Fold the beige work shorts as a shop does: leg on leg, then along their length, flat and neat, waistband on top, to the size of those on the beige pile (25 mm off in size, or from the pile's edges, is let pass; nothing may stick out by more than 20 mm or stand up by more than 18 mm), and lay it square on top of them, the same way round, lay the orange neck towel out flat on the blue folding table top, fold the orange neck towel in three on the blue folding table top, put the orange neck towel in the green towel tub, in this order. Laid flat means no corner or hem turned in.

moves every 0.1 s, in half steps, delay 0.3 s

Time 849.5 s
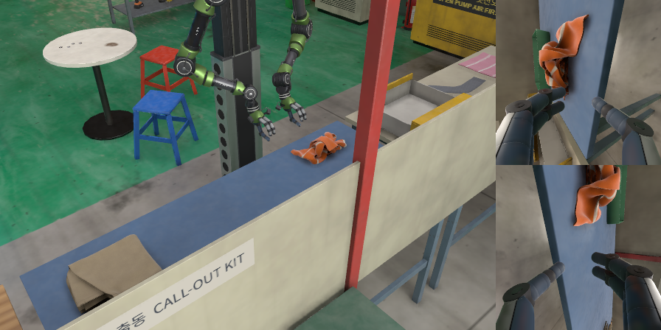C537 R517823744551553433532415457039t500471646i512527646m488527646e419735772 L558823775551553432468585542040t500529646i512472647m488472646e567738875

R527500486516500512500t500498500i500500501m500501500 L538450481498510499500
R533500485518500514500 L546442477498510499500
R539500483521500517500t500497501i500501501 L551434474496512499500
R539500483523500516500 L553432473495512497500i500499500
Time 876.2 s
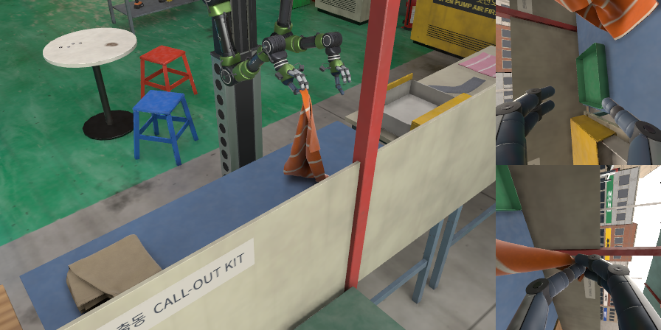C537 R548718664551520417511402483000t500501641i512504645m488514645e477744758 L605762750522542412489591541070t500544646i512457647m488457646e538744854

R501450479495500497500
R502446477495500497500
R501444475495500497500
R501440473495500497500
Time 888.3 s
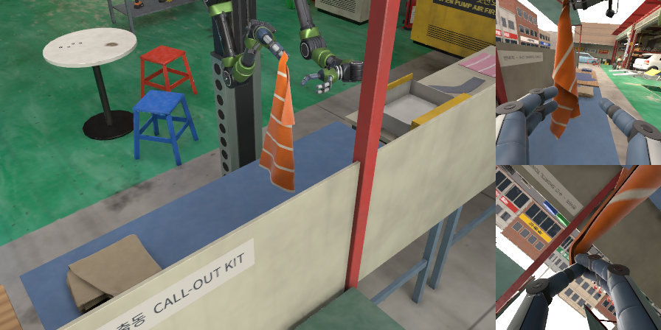C537 R526673643550527418544574551000t500501641i512504646m488513644e480740744 L559729691429503429429500571060t500539646i512462646m488462647e573732796

hold
hold
hold
hold
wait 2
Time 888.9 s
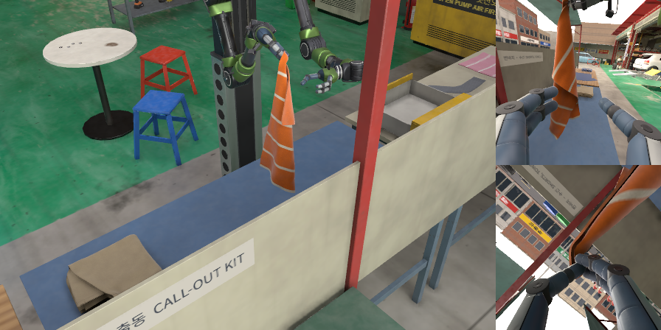C537 R526673644550527418544574551000t500501641i512504646m488513644e480740744 L559729692429503429429500571060t500539646i512462646m488462647e572733797

hold
hold
hold
hold
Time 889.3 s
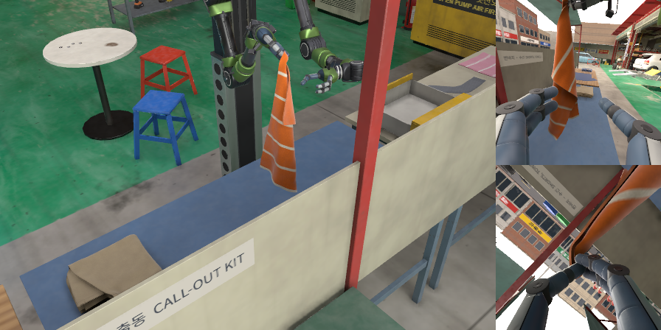C537 R526673644550527418544574551000t500501641i512504646m488513644e480740744 L559729692429503429429500571060t500539646i512462646m488462647e572733797

R499498504503498503500
R499498504505498505500
R499496504508498506500
R499498504510498508500
R499498502515500508500
R499498502515500510500
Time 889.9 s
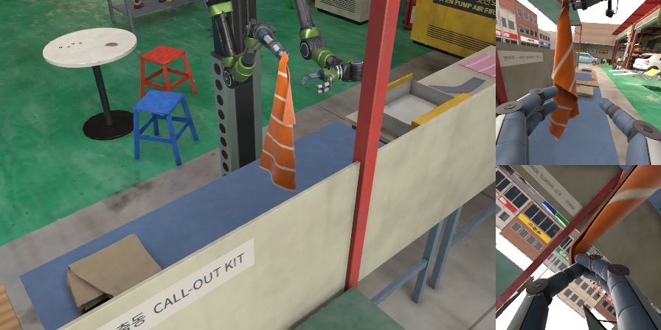C537 R526673644550529418543573553000t500501641i512504646m488513644e481739743 L559729692429503429429500571060t500539646i512462646m488462647e572733797

R499498502518500512500
R499498504520500513500
R499498504525500514500
R499498504525500516500
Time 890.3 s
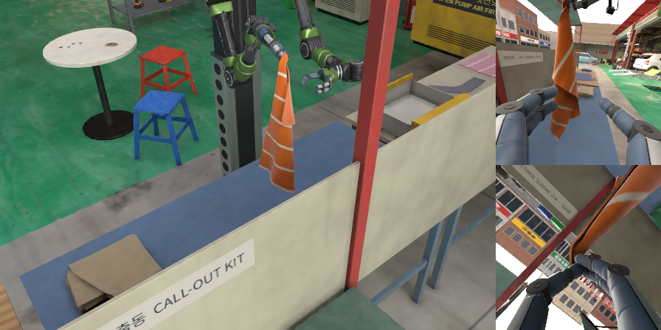C537 R526673644549538421539571558000t500501641i512504646m488513644e483737738 L559729692429503429429500571060t500539646i512462646m488462647e572733797

R501500504527500515500
R499500504527500515500
R499498504527500515500
R499498504526500518500
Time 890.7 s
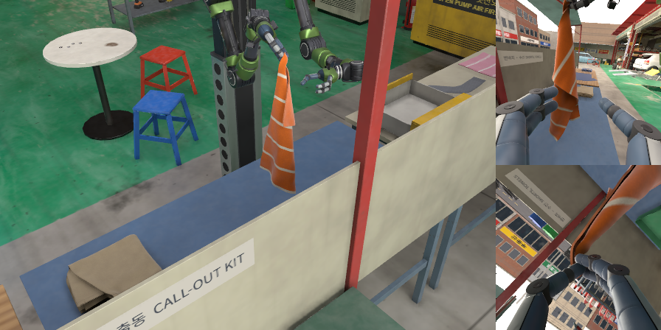C537 R526674644545551427534566567000t500501641i512504646m488513644e487732731 L559729692429503429429500571060t500539646i512462646m488462647e572733797

R499498502526500518500
R501500502528500517500
R501498502527500515500
R501498502527500515500
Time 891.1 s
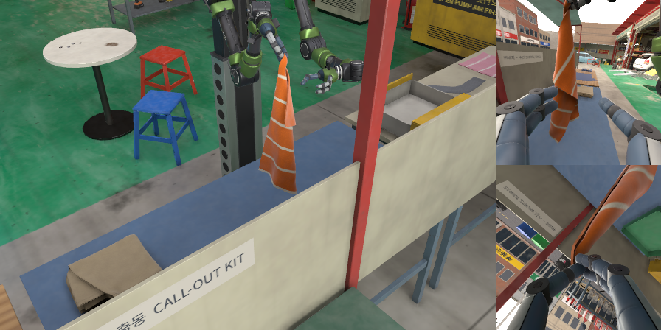C537 R526674644541563434529560575000t500501641i512504646m488513644e490728725 L559729692429503429429500571060t500539646i512462646m488462647e572733797

R499498504527500515500
R499500504525500516500
R499500504525500516500
R501500502523500515500
